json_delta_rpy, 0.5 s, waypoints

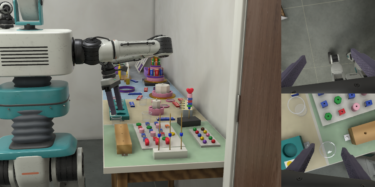R 251 -350 81, -9 -19 -98, -90 43 0, 76. L 406 172 312, 0 0 -100, 0 -100 0, 128. Base. Camera -1308 -262 556, 96 -13 -24, -13 -99 0

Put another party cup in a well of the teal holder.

{"right": {"position": {"x": -0.2, "y": 1.3, "z": -40.8}, "rotation": {"roll": -0.5, "pitch": -0.2, "yaw": 0.0}}, "left": {"position": {"x": 0.0, "y": 0.1, "z": 0.0}}, "base": {"forward": 0.2, "left": 0.0, "turn_left": 0.0}}
